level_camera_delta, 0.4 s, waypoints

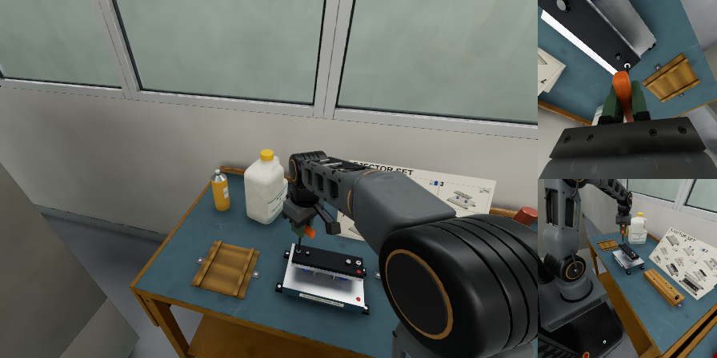R 85 471 424, 0 100 0, -76 0 -65, 15. Base. Camera 687, 0 59 80, 100 0 0

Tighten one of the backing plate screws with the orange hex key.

R500500500500599500485 B500500500
